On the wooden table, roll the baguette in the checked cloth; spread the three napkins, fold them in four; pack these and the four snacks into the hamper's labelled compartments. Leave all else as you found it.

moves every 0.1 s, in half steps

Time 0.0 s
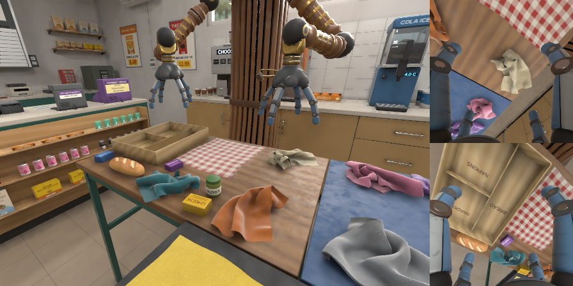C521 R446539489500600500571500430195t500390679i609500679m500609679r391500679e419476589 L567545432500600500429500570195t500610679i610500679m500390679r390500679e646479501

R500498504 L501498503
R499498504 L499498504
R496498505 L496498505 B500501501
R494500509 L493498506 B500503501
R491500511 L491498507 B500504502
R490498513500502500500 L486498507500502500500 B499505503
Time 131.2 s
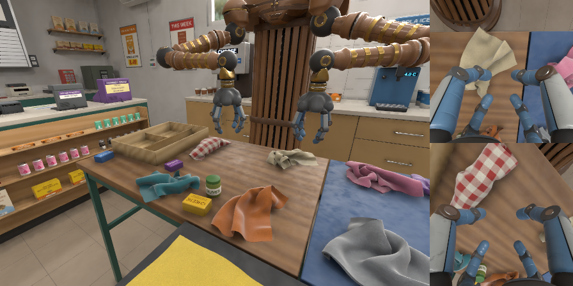C521 R513565463500600501577500436086t500446678i552500678m500552678r448500678e436486532 L595568437500600501598500520060t500540679i540500679m500461679r460500679e698486432

R532500479498522499500i496500501m500496501r504500501
R532498479498522499500t500503501i497500501m500497501r503500501
R531498476500522500500t500505500i496500500m500496500r504500500
R533500477500524500500t500503499i496500499m500497499e528508464
R533498477497524501500t500506499i492500498m500492498r508500498
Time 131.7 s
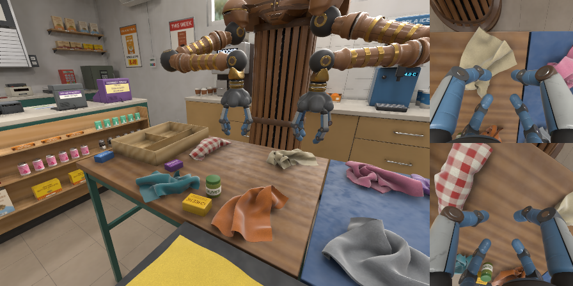C521 R523566456500600501561501420073t500454679i546500679m500546679r454500679e443490523 L595568437500600501598500520060t500540679i540500679m500461679r460500679e698486432

R534498475497522501500t500504500i496500500m500496500r505500500
R532500479500520500500i497500501m500497501
R528498483500516500500t500503501i498500501m500498501r502500501
R520498489498512499500t500502499i497500499m500497499r503500499
R511500494498508499500t500501500i499500500m500498500r501500500
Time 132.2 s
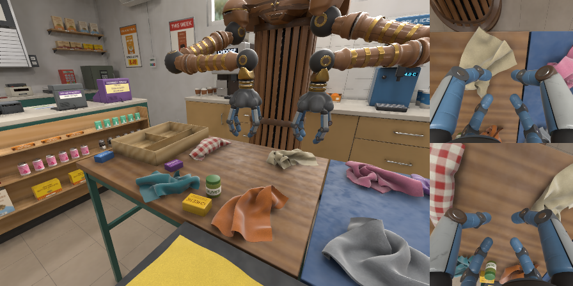C521 R531566450500600501546501411062t500459679i540500679m500541679r460500679e450493515 L595568437500600501598500520060t500540679i540500679m500461679r460500679e698486432

Rt500502499i497500499m500497499r503500499
Rt500505499i493500498m500494498r507500498
R499498502t500500501i499500500m500499500r501500500
Rt500502499i496500499m500496499r504500499
Rt500498501i504500502m500504502r496500502
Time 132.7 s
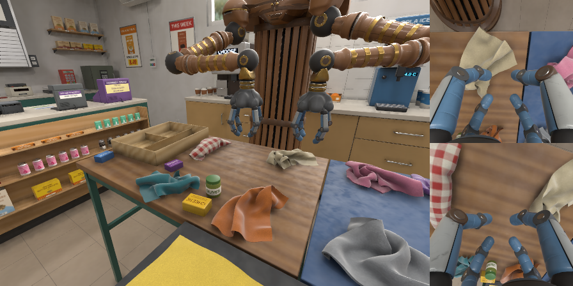C521 R531566449500600500544500410054t500462678i536500677m500536677r465500677e450493515 L595568437500600501598500520060t500540679i540500679m500461679r460500679e698486432

R504498500500496500500 L501500503
R511498494500492500500i504500501r496500501 L504502501498502499500
R519498486500486500500m500501500 L506506502498506499500
R525500480500478500500i500499500 L506508500500508500500
R532500474498474499500i499500500e528484464 L509510499500508500500
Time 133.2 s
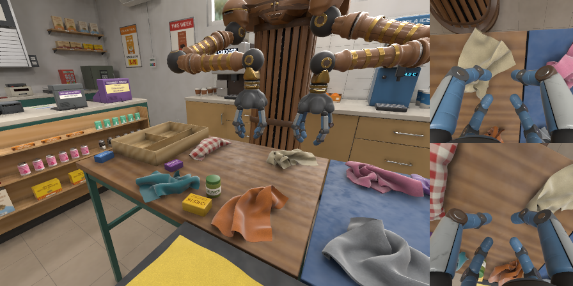C521 R536566445500600501556501417059t500460679i539500679m500539679r461500679e454492510 L596570436500600500599500515060t500540679i540500679m500461679r460500679e699485433

R535500471498470499500t500501500 L511512500500510500500
R537502472498468499500 L510512502500510500500
R536502474500470500500 L508510501500510500500
R534502475500470500500m500499500r501500500 L508510501500510500500
R534504475498468499500 L511512500499510502500
